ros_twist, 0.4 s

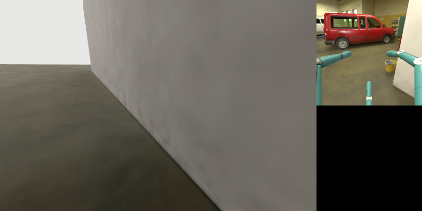R 604 52 1184, 99 -1 -17, -9 -86 -49, 103, tips 0 -58 199, 50 29 200, -50 29 199. Base. Camera 1900 -1484 898, -91 -28 -32, -30 95 2

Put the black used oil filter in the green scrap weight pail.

twist: {linear: {x: 0.001, y: 0.001, z: 0.000}, angular: {x: 0.00, y: 0.00, z: 0.00}}
gripper: {position: 0.103}
thumb: {thumb_x: 0.000, thumb_y: 0.000, thumb_z: 0.000}
index: {index_x: 0.000, index_y: 0.000, index_z: 0.000}
middle: {middle_x: 0.000, middle_y: 0.000, middle_z: 0.000}
cmd_vel: {linear: {x: 0.078, y: 0.001}, angular: {z: 0.008}}
